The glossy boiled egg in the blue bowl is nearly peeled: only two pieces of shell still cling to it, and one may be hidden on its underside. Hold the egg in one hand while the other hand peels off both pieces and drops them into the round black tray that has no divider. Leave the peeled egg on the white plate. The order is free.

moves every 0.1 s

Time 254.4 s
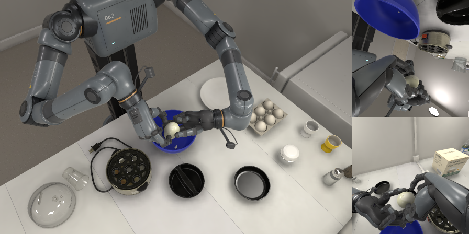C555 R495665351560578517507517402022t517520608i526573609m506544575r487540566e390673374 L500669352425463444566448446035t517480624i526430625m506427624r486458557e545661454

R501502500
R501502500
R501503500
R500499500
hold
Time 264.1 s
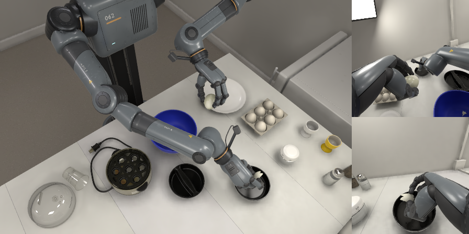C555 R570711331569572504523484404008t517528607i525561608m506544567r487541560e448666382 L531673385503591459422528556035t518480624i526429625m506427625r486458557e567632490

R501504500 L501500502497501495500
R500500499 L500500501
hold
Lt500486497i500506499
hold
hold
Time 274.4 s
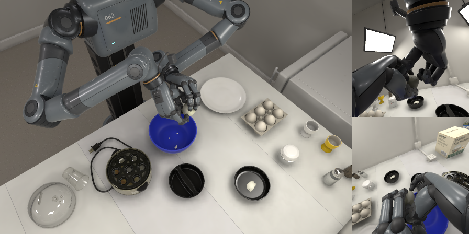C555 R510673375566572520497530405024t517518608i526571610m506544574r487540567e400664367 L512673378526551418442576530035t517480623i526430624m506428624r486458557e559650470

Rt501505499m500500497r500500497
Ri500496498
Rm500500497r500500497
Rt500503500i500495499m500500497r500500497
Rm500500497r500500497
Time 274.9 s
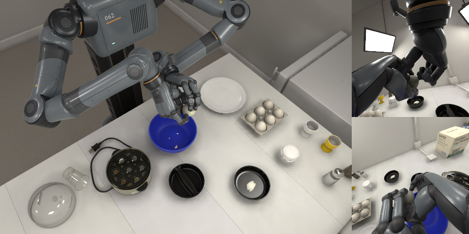C555 R510673375566572521497530405021t517520607i526571609m506544570r487540562e399664368 L512673378526551418442576530035t517480623i526430624m506428624r486458557e559650470

R500500500499501499500
hold
R500500501500500500500m500500498r500501499
hold
hold
hold
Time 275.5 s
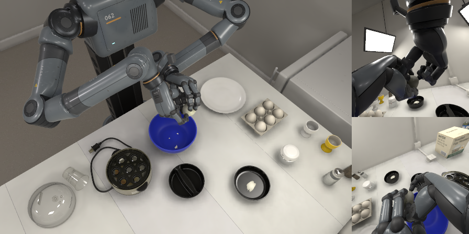C555 R510673375567572520496530405020t517520608i526571609m506544567r487541560e399664368 L512673378526551418442576530035t516480623i526430624m506428624r486458557e559650470

R500500500
R500500499
hold
R499500499
hold
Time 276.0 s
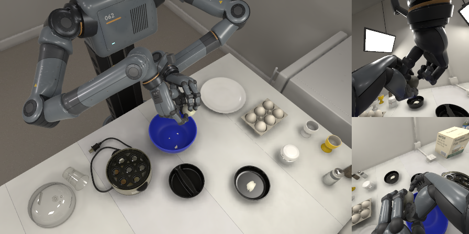C555 R510673375567572520497530405019t517521608i526569609m506544567r487541560e399664368 L512673378526551418442576530035t516480623i526430624m506428624r486458557e559650470

Rt500504499i500496498
R500499500
hold
R500500500
Ri500497500 Lt503486498i501504500m499508498
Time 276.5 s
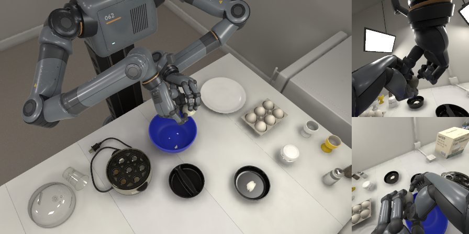C555 R510672374567572520497530405016t517523607i526567607m506544567r487541560e399664368 L512673378526551418442576530035t516480623i526430624m506428624r486458557e559650470

Rt501502500i500497500
Rt501503500
R500500501i500496500
R500500501
Rt500502500
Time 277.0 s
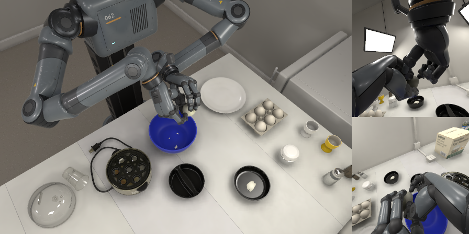C555 R509672374567572520496530405014t517525607i526567609m506544567r487541560e398664367 L512673378526551418442576530035t517480624i526430625m506428625r486458557e559650470

R500500501
R500500500
R500500500
R499500500
hold
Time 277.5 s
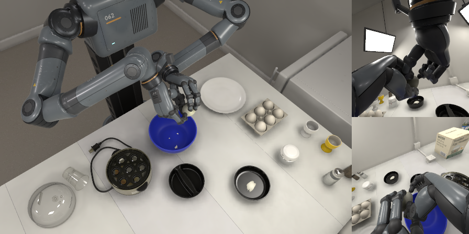C555 R509672374567572520496530405013t517525607i526566609m506544567r487541560e398663367 L512673378526551418442576530035t518480624i526430625m506428625r486458557e559650470

Rt501503499i500495498
R499499501
Rt501504499i500495498m500501499r500501498 Lt501486497i501504499m499508497
hold
R499499500t501504499i500494498m500501498r500501498
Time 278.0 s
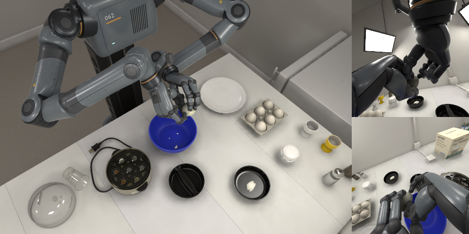C555 R509672374567572520497530405012t517527607i526565609m506545566r487542558e398663367 L512673378526551418442576530035t517480623i526430624m506428624r486458557e559649470

hold
R498498500
R496497500t501504499i500495498m500500498r500500499
R495496500i500496499
R494496499i500498500m500500499
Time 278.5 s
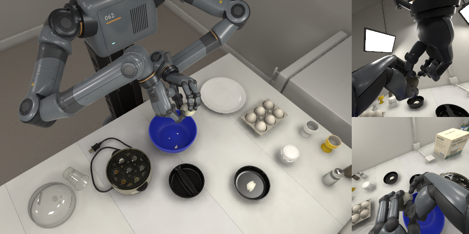C555 R507670374567572520497530405008t517529607i525561608m506545564r486542557e397663367 L512673378526551418442576530035t518480623i526430624m506428624r486458557e559650470

R493494498m500500502r500500501
R492494498t500502499 Lt500487498i501504500m499509498
R494496499m500499503r500499502
hold
Li501505499m499509497
hold
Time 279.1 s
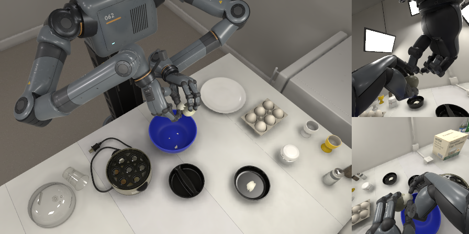C555 R504668373567572520496530405007t517529607i525562609m506544567r487541559e394661367 L512673378526551418442576530035t517480624i526430625m506428625r486458557e559650470

R500499499 L501501501
R498494495499500500500 L508507506500498502500
R499491489497499501500 L516513512501496504500
R515499481495498502500 L522514520501493508500e507505520
R534510475493497502500 L525512526501490511500e508505524
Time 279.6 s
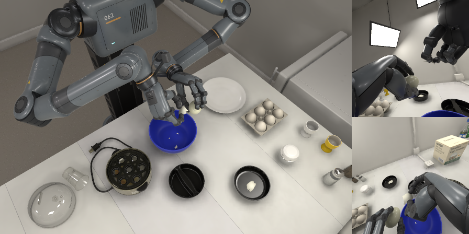C555 R508667367565574517498525403007t517529607i525562609m506544567r487541559e395660367 L519678384528554421434571525035t517480624i526430625m506428624r486458557e561651475

R544517473492497501500 L526510528502489513500e507505526
R545520474492497501500 L525509529502488514500e505512530
R544520475492497501500 L523508529502488513500e502521535
R543520475492498501500 L523509530502488513500e499524539
R544520475492498501500 L525510532502488513500e496525544
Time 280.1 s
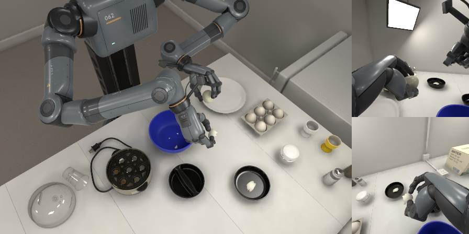C555 R532678352561578510503511401007t517529607i525562609m506544567r487541559e413661366 L532683400529565429414550511035t517480624i526430625m506428624r486458557e564659494

R545520475493498501500 L527511533502488513500e492524547
R545520475493498501500 L529512534502488513500e489521550
R544520475493498500500 L529513535502488513500e486516550
R542523476493498500500e538493510 L527519535502488512500e482516550
R540527477493498501500e538484510 L525524532501489511500e478516547
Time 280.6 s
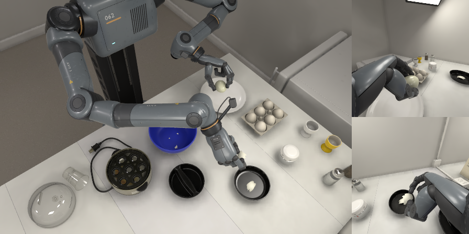C555 R553689340559580504507501400007t517529607i525562609m506544567r487541559e433659370 L546691417527574438405530494035t517480624i526430625m506428624r486458557e557670521

R533533480494498501500e536485512 L521532526501491509500e476517539
R526538484496499500500e532490514 L516537519501494506500e481512528
R518539489497499499500e527496515 L511536513501496504500e489505517
R512534492e523499515 L507530509501497503500e494501510
R508527495498500500500 L504523506500497502500e496501506
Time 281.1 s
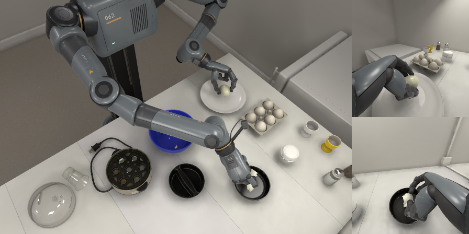C555 R566709332558581500510494401007t517529607i525562609m506544567r487541559e450655377 L554710428524578442403518484035t517480624i526430625m506428624r486458557e549674535

R506519497 L503516504500498501500
R503511499 L502508503
hold
hold
hold
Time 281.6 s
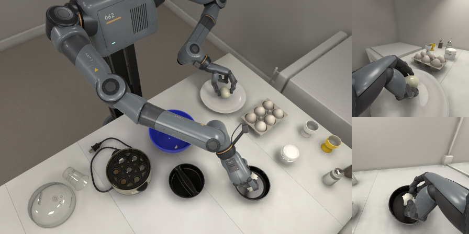C555 R567713331558581499509493401007t517529607i525562609m506544567r487541559e454655381 L555713429525578442403518482035t517480624i526430625m506428624r486458557e548674536

hold
L499500500
Rt500501500i500499500 L499502500500500501500
Rt500499500i500501500 L499503500
Rt500498500i500502500 L499504500
Rt500497501i500503500 L499504500
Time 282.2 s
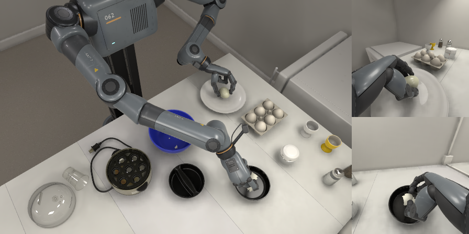C555 R567713331558581499509493401008t517529607i525562609m506544567r487541559e454655381 L555714429524578442403517482035t517480624i526430625m506428624r486458557e548675536

Rt500497501i500503500 L500504500
Rt500495501i501505500m500500501r500500501 L500504500
Rt500495501m500500504r500499504 L500500500
Rt500495500m500500506r500499505 L500499501
Rt501497499m500500506r500499505
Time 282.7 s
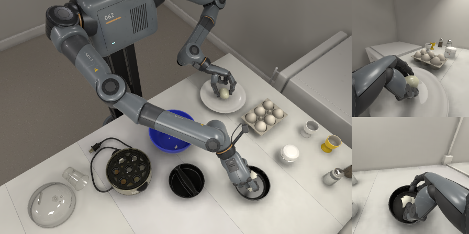C555 R567713331558581499509493401018t517522608i526568609m506544570r487540562e454655381 L555715429524578442403517483035t517480624i526430625m506428624r486458557e547675536

Ri500501500m500500504r500500504
hold
Rt500501500m500500501
Rm500500501 Lt500487498i501503499m499507498r500499500
Lt500494499i500502500m500503499
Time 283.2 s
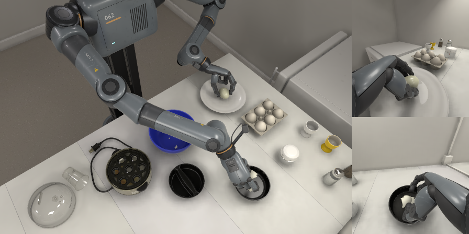C555 R567713331558581499509493401019t518521607i526569609m506544574r487540566e454655381 L555715429524578442403517483035t517480624i526430625m506428624r486458557e548675536

Rt500501500 Lt500501500i500499500m500499500r500501500
Rt500501500 Li500499500r500501500
Rt500501500 Lt500502500i500498500m500499500
Rt500501500 Lt500502500i500498500m500498500
Lt500504500i500496500m500496500
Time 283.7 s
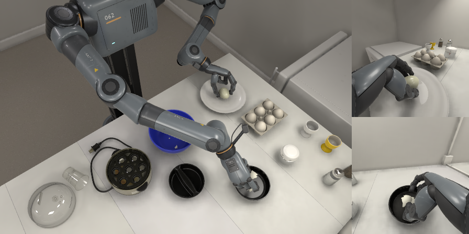C555 R567713331558581499509493401018t518522607i526569609m506544575r487540566e454655381 L555715429524578442403517483039t517483624i526428625m506426624r487458557e548675536

Lt500507500i501490500m500492500r500501504
Lt500505500m500494500r500501505
Lr500501505
Rt499500500 Lr500501506
Lr500501505
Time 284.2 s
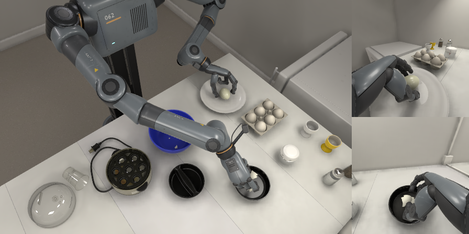C555 R567713331558581499509493401017t518523607i526569609m506544575r487540566e454655381 L555715429524578442403517483053t517488624i527418625m506419624r487459563e548675536

hold
Lr500500502
hold
hold
R500493500 L499496501
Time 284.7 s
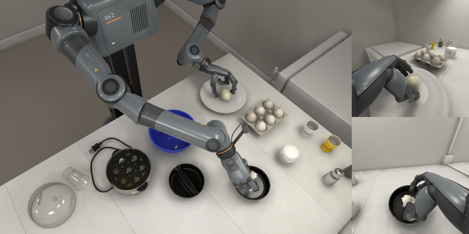C555 R567713331558581499509493401017t517523607i526569609m506544575r487540566e454655381 L555715429524578442403517483054t517489624i527418625m506419624r487460567e548675536

R500484500t500500501e497489494 L498491503
R498474500e493484489 L497486503
R496466500 L497482503
R493459500 L497479503e499498504
R490455500t501500500 L497477503e495503505
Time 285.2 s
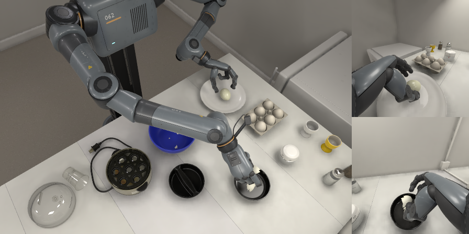C555 R566698331558581499509492401017t517523608i526569609m506544575r487540566e449648375 L554707430524578442403517483054t517489624i527418625m506419624r487460567e548673537

R488457501 L497477502500501500500e492508504
R488461501 L498478500e474530504
R490468500t500500499 L500480500500500500500e454549502
R492476500 L501485502e447550497
R496487500 L501492502500499499500e466529496
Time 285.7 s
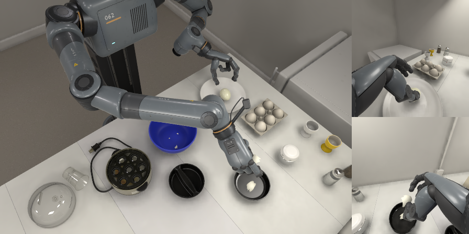C555 R560679331558581499509492401017t518523608i526569609m506544575r487540566e441640369 L553696431522578442403516484054t517489624i527418625m506419624r487460567e531690539

R499496500 Le487509497
hold
hold
L500500500
hold
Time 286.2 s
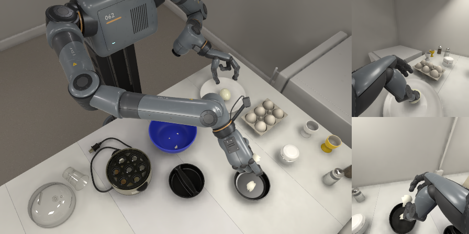C555 R560678331558581499509493401017t517523607i526569609m506544575r487540566e441640369 L553696431524578442403517483054t517489624i527418625m506419624r487460567e528693538

L499499500
R499500500
L499500500
hold
hold
R500499500
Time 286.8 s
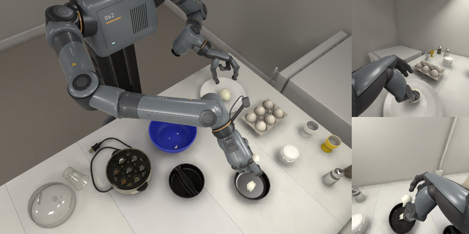C555 R560678331558581499509493401017t517523607i526569609m506544575r487540566e441640369 L553695431524578442403517483054t517489624i527418625m506419624r487460567e528693538

R503506499
R507517497
R511530494t499499501
R515539492
R517544492
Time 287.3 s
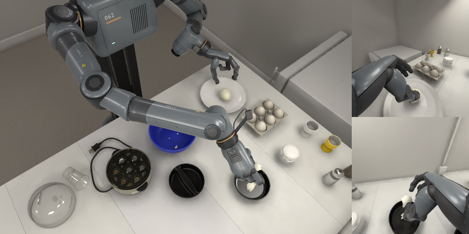C555 R565692328558582500510493401018t517522608i526569609m506544575r487541566e447644373 L553695431524578442403517483054t517489624i527418625m506419624r487460567e528693538

R516544493
R511541495
R505536497
R501530499t501500499
R500522500
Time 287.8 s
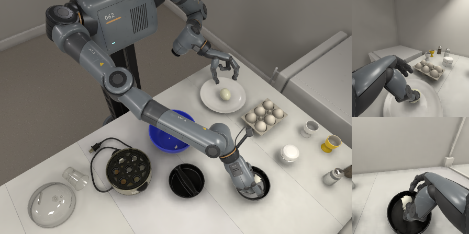C555 R569712327558582500510493401018t517522608i526569609m506544575r487541566e459652385 L553695431524578442403517483054t517489624i527418625m506419624r487460567e528693538

R500514500
R500506500
hold
Rt500501500
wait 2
R500500500
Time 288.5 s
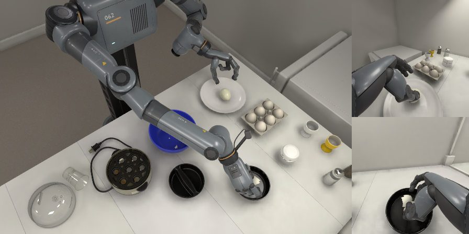C555 R569715327558582500509493401017t518523607i526569609m506544575r487541566e461653387 L553695431524578442403517483054t517489624i527418625m506419624r487460567e528693538

R501500500
hold
hold
R500499500t499499501
hold
